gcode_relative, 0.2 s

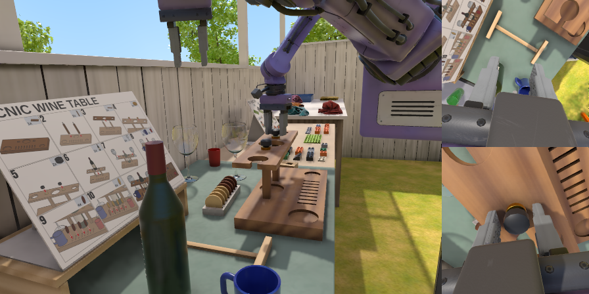R 410 -121 966, 0 0 -100, -99 17 0, 44. L 431 297 1189, 11 -18 -98, -87 -50 0, 42. Base. Camera 68 790 1153, 51 -83 -24, -86 -51 -5

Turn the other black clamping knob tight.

T1 G91 G1 X0.2 Y0.6 Z0.0 A0.0 B0.0 C3.4 S44.0
